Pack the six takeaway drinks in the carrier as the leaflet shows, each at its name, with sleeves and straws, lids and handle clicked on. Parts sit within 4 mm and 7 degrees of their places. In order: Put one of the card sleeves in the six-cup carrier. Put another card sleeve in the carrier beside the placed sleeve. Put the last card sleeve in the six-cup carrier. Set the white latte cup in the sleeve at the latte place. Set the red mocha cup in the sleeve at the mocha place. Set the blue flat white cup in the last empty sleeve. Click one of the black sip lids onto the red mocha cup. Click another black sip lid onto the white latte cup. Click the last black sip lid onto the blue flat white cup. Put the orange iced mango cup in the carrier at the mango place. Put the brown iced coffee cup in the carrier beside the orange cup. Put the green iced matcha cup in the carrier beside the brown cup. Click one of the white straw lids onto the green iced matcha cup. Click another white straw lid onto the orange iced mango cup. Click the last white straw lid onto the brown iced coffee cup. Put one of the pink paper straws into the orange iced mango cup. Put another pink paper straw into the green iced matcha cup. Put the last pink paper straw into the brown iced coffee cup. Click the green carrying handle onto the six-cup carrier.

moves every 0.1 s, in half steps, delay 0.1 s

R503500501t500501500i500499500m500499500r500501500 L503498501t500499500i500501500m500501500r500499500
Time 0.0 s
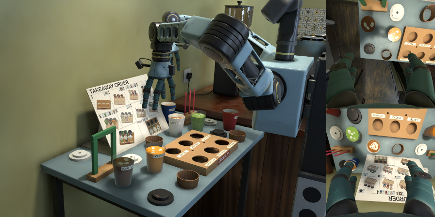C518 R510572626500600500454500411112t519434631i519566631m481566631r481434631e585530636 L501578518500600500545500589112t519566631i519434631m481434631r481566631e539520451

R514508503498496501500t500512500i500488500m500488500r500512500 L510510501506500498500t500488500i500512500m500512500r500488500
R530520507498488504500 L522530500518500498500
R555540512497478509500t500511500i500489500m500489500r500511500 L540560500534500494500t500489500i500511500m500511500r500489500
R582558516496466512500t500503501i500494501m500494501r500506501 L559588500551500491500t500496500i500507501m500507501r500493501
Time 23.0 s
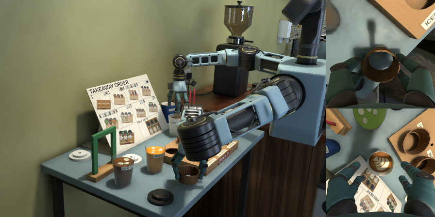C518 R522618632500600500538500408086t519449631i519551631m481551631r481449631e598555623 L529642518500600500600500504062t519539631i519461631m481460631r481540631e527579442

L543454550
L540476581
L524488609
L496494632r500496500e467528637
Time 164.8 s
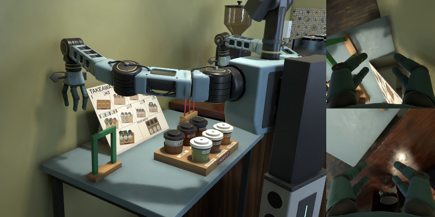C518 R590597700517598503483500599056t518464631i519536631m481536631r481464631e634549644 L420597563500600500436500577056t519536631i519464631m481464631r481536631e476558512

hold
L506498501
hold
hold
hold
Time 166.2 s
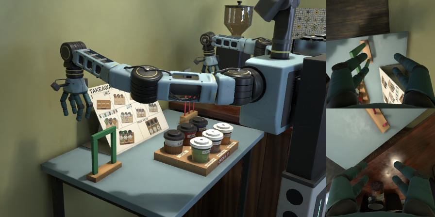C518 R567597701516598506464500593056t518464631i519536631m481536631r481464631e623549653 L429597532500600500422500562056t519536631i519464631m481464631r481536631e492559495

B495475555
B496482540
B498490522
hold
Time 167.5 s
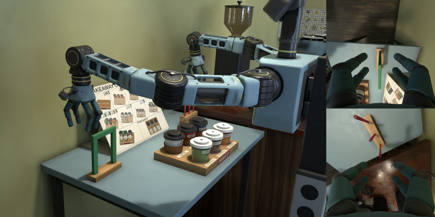C518 R550597698515598508450500587056t518464631i519536631m481536631r481464631e612549660 L439598511500600500413500550056t519536631i519464631m481464631r481536631e509559482

R513544497t500512500r500512500
R514568499t500512500i500488500m500488500r500512500
R509580498t500503499i500496499m500497499r500504499
R506572498t500506499i500492498m500492498r500508498
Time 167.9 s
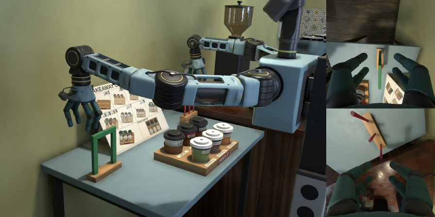C518 R552603698515598509450500587034t518475631i519526631m481525631r481474631e613551662 L439598511500600500413500550056t519536631i519464631m481464631r481536631e509559482

R503556498t500501500i500498500m500498500r500502500
R503532498t500504499i500493499m500493499r500506499
Rt500502501i500498501m500498501r500502501
Rt500503499i500497499m500497499r500503499
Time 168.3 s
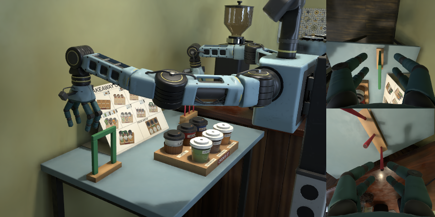C518 R552613698516598508450500587026t518479631i519521631m481520631r481479631e614556662 L439598511500600500413500550056t519536631i519464631m481464631r481536631e509559482

Rt500499500i500501500m500501500r500499500
Rt500500501m500501500r500500501
Rt500500501i500501501m500501501r500500501
hold
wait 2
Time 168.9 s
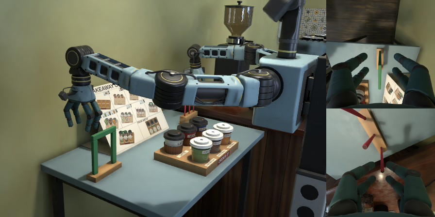C518 R552614698515598508450500587023t518481631i519519631m481519631r481481631e614556662 L439598511500600500413500550056t519536631i519464631m481464631r481536631e509559482

R500498500t500506500i500495500m500495500r500505500
R497498502
Rt500506500i500495500m500495500r500505500
Rt500506500i500495500m500495500r500505500
Rt500506500i500495500m500495500r500505500
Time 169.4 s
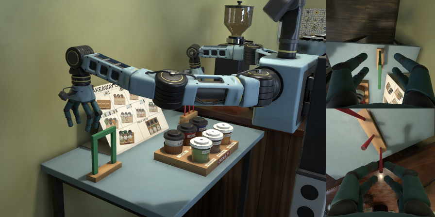C518 R551613698515598508450500587012t518487631i519515631m481515631r481486631e613556662 L439598511500600500413500550056t519536631i519464631m481464631r481536631e509559482

Rt500506500i500495500m500495500r500505500
Rt500506500i500495500m500495500r500505500
Rt500501500i500499500m500495500r500505500
Rt500500499m500495500r500505500
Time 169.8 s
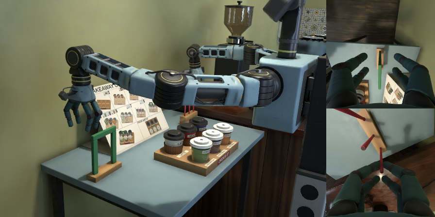C518 R551613698515598508450500587004t518492632i519512632m481509631r481491631e613556662 L439598511500600500413500550056t519536631i519464631m481464631r481536631e509559482

Rt500505498i500493498m500497499r500503499
Rt500507498i500492497m500496498r500504498
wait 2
R502480499i500492497r500503498
R502460499
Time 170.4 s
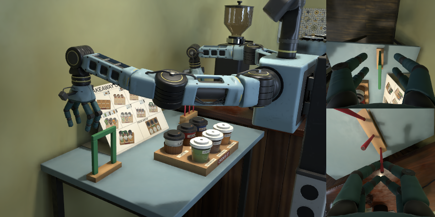C518 R551613698515598508450500587003t518493632i519512632m481507631r481494631e613556662 L439598511500600500413500550056t519536631i519464631m481464631r481536631e509559482

R502442499
R505434496
R508434484
R511438463
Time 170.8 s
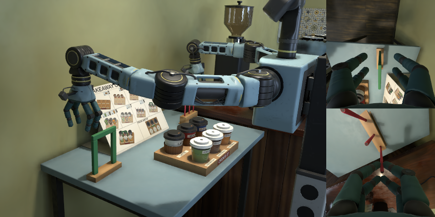C518 R551606698515598508450500587003t518493632i519512632m481507631r481493631e613553662 L439598511500600500413500550056t519536631i519464631m481464631r481536631e509559482

R519446428
R528454394500500500500
R534460366
R537466350
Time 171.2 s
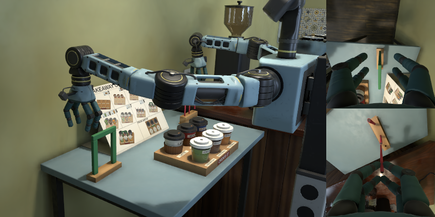C518 R553597689515598509450500587003t518493632i519512632m481506631r481493631e619549663 L439598511500600500413500550056t519536631i519464631m481464631r481536631e509559482

R539468344e541484506
R540470342
R540470342
R540472342497502500500
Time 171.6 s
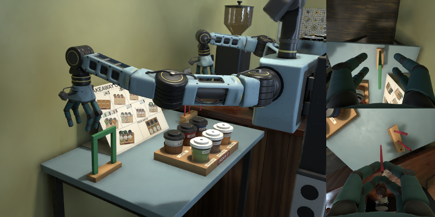C518 R559592665515598510450499587003t518493632i519512632m481506631r481493631e627547665 L439597511500600500413500550056t519536631i519464631m481464631r481536631e509558482

R539472344
R538472342
R538472342497500500500e468470485
R539472341e458464480
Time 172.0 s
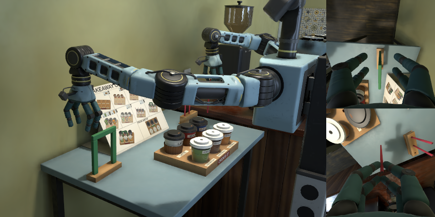C518 R565587641514598510450499587003t518493632i519512632m481506631r481493631e627544664 L439598511500600500413500550056t519536631i519464631m481464631r481536631e509558482

R539472341e449458474
R539472344e441456468
R537476358
R533480374
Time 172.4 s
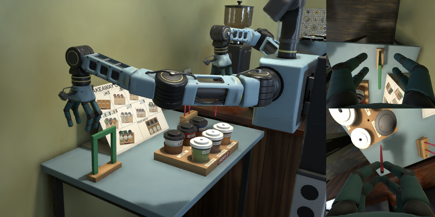C518 R571582615514598510450498587003t518493632i519512632m481506631r481493631e620538660 L439598511500600500413500550056t519536631i519464631m481464631r481536631e509558482

R524492409
R517502441
R510508471
hold
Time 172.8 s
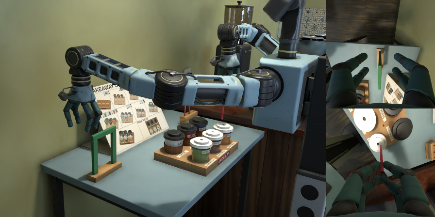C518 R575580599515598510450499587003t518493632i519512632m481506631r481493631e612533655 L439598510500600501413500550056t519536631i519464631m481464631r481536631e509559482

hold
R504500499
hold
hold
R505506496
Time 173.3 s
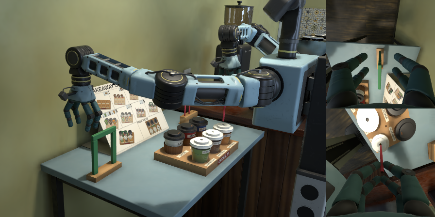C518 R575581597515598509451500587003t518493632i519512632m481506631r481493631e611533655 L439598511500600500413500550056t519536631i519464631m481464631r481536631e509559482

R507514492503500500500
R507518492
R505518496
hold
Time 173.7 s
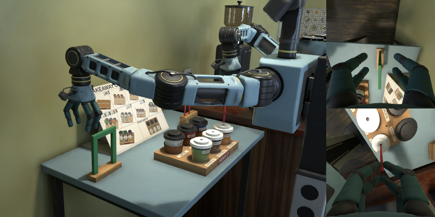C518 R576583596515598510451499587003t518493632i519512632m481506631r481493631e610533654 L439598511500600500413500550056t519536631i519464631m481464631r481536631e509559482

hold
R503502500
hold
hold
hold
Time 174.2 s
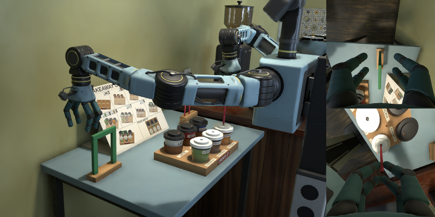C518 R576585596515598510451499587003t518493632i519512632m481506631r481493631e610533654 L439598511500600500413500550056t519536631i519464631m481464631r481536631e509559482

hold
R504504502
R505508503
R505516503
R504524502
R504534502
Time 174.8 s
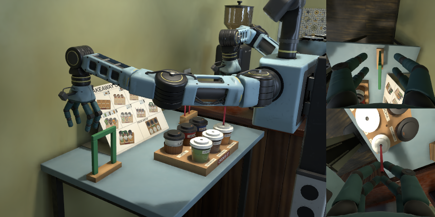C518 R576586596515598510450499587003t518493632i519512632m481506631r481493631e610534655 L439598511500600500413500550056t519536631i519464631m481464631r481536631e509559482

R503546500
R503562500e491522505
R503574500e488526504
R503582500e487528503
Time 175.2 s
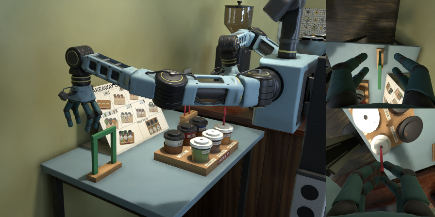C518 R576592596515598510451499587003t518493632i519512632m481506631r481493631e609537655 L439598511500600500413500550056t519536631i519464631m481464631r481536631e509559482

R504584499
R503574500
R503562500
R503546500
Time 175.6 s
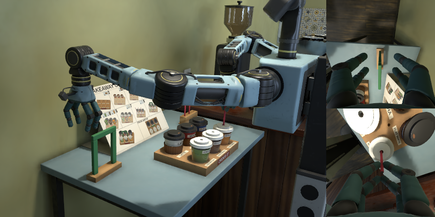C518 R576606596516598510451499587003t518493632i519512632m481506631r481493631e606542656 L439598511500600500413500550056t519536631i519464631m481464631r481536631e509559482

R503534500
R504522499
hold
R503504500
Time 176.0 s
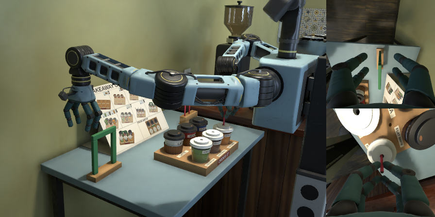C518 R576612596515598510451499587003t518493632i519512632m481506631r481493631e605545656 L439598511500600500413500550056t519536631i519464631m481464631r481536631e509559482

hold
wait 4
R501500502
hold
hold
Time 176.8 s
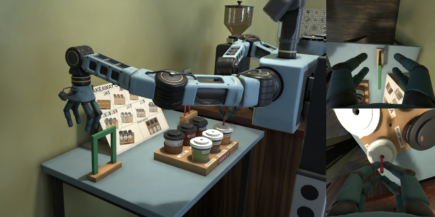C518 R576613596515598510451498587002t518493632i519512632m481506631r481493631e605545656 L439598511500600500413500550056t519536631i519464631m481464631r481536631e509559482

hold
Rt500503499i500494498m500498499r500503499 L514500514t500494500i500506500m500506500r500494500
Rt500501499i500498499m500499499r500501499 L525504531t500488500i500512500m500512500r500488500
R503498500t500499500i500501500m500501500r500499500 L541510557t500488500i500512500m500512500r500488500
R504494502t500497500i500503500m500503500r500497500 L551516577t500498500i500503500m500503500r500497500
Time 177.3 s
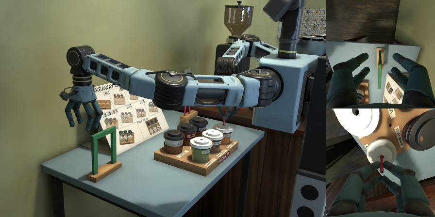C518 R575613596515598510451498587003t518493632i519512632m481507631r481493631e605545656 L440598512500600500413500550047t519531631i519468631m481469631r481532631e509559482

R504478502t500495500i500505500m500505500r500495500 L560518588t500495499i500509498m500509498r500491498
R502460503t500486499i500511499m500511500r500489500 L561518589t500498499i500503499m500503499r500497499
R499446508501504502500t500490499i500507499 L553514576t500494499i500508498m500508498r500492498
R492444519501514502500i500502499 L541510557t500498501i500501501m500500501r500500501
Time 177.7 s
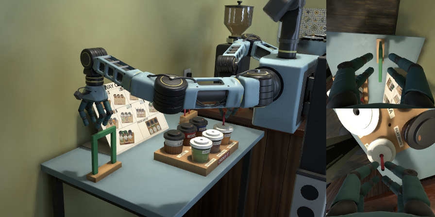C518 R576610597515598510451498587015t518487632i519517632m481512631r481488631e606544656 L448601525500600500413500550030t519524630i519477630m481478630r481523630e509562481

R476456553502534506500 L525506534t500499500i500503500m500503500r500497500
R459472586503556510500 L514502517500500500500t500501501i500498501m500498501r500502501
R442486620506576513500t500501500e565504530
R435496636507586515500i500499500e562506527
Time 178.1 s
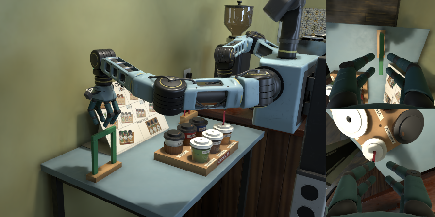C518 R572603603514599509464497593024t518480631i519520631m481519631r481481631e611542658 L453602532500600500413500550026t519522631i519480631m481480631r481521630e509563482

R430502646507592515500e550510521
R429504649505594516500e538512516
R429506649504596515500
R429506649504596515500 L502498499
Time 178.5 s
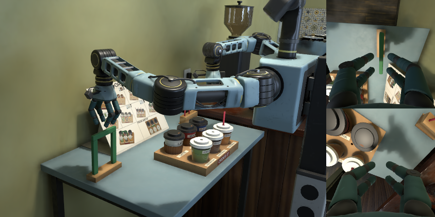C518 R560602625510599505512493599022t518481631i519519631m481519631r481481631e620543662 L453602533500600500413500550028t519522631i519478631m481478631r481522631e509563482

R431508650503596513500
R429506649503596513500
R430506646502594512500
R433506638500590510500
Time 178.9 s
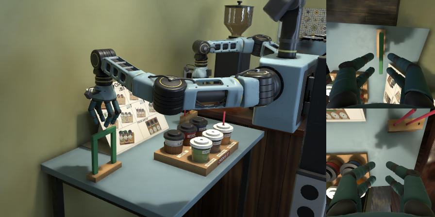C518 R548603648505600502561495579022t518481631i519519631m481519631r481481631e621546663 L453602533500600500413500550028t519522631i519478631m481478631r481522631e509563482

R444506616499576508500
R459504586501558507500
R476502553502536506500
hold
